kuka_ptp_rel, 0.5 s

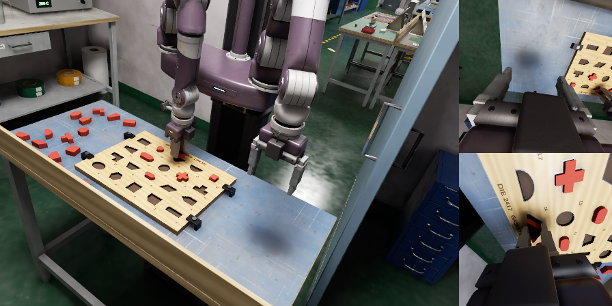R joints -47 37 43 103 -36 3 -7, 237 -6 54, -5 -10 -99, 100 1 -5, 24. L joints 32 27 9 113 0 30 -32, 372 381 235, 1 0 -100, 0 -100 0, 94. Torso joints 795. Base. Camera 953 564 682, -74 -39 -55, -54 83 15

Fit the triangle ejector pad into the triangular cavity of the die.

R: PTP_REL {A1 -0.39, A2 0.05, A3 3.73, A4 -3.86, A5 -0.32, A6 0.08, A7 1.36}
R: GRIP(0.0)
